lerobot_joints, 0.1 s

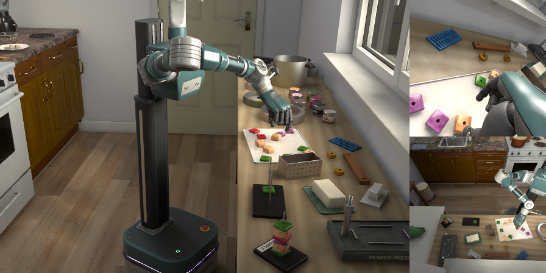R joints 116 32 -116 115 66 -69 103, 537 -25 922, 2 10 -100, 98 -19 1, 30, tips 15 16 124, 15 78 125, 6 44 74, -10 40 66, -21 39 59. Torso joints 587. Base. Camera 1142 -1424 1500, -51 77 -38, 83 56 1
{"j1.pos": 116.4, "j2.pos": 31.6, "j3.pos": -115.6, "j4.pos": 115.3, "j5.pos": 66.2, "j6.pos": -68.9, "j7.pos": 102.9, "grip.pos": 31, "thumb_x.pos": 14.8, "thumb_y.pos": 15.6, "thumb_z.pos": 124.4, "index_x.pos": 14.7, "index_y.pos": 77.5, "index_z.pos": 125.1, "middle_x.pos": 6.2, "middle_y.pos": 43.8, "middle_z.pos": 73.9, "ring_x.pos": -9.7, "ring_y.pos": 39.8, "ring_z.pos": 65.6, "little_x.pos": -21.2, "little_y.pos": 38.8, "little_z.pos": 59.2, "t1.pos": 587.1, "forward.pos": 0.0, "left.pos": 0.0, "turn_left.pos": 0.0}

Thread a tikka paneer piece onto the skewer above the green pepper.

{"j1.pos": 115.6, "j2.pos": 35.0, "j3.pos": -115.5, "j4.pos": 116.9, "j5.pos": 65.4, "j6.pos": -62.0, "j7.pos": 93.2, "grip.pos": 31, "thumb_x.pos": 14.8, "thumb_y.pos": 16.2, "thumb_z.pos": 123.8, "index_x.pos": 14.7, "index_y.pos": 77.6, "index_z.pos": 125.1, "middle_x.pos": 6.2, "middle_y.pos": 43.9, "middle_z.pos": 74.0, "ring_x.pos": -9.8, "ring_y.pos": 39.8, "ring_z.pos": 65.7, "little_x.pos": -21.4, "little_y.pos": 38.8, "little_z.pos": 59.0, "t1.pos": 587.2, "forward.pos": 0.0, "left.pos": -0.1, "turn_left.pos": 0.0}
